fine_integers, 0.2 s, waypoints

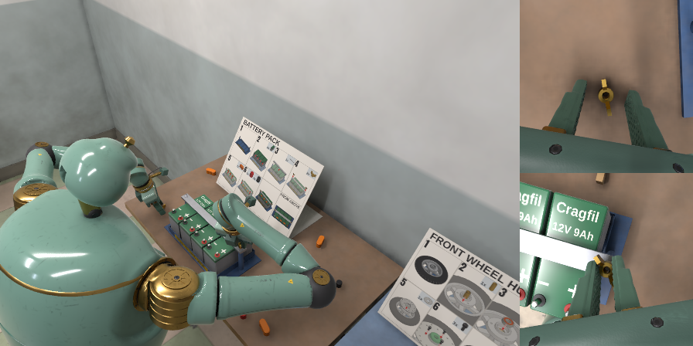R 431 -169 911, 30 7 -95, 23 -97 0, 14. L 484 243 798, 26 -17 -95, -57 -82 0, 42. Base. Camera -185 -624 1800, 66 42 -62, 55 -84 2
43100,-16924,91107,-30473,-3555,-4867,1408,48373,24269,79768,28787,-9058,4575,4249,0,0,0

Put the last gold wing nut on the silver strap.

43114,-16963,90520,-30470,-3545,-4871,0,48404,24285,79680,28791,-9055,4611,4249,4,-17,0
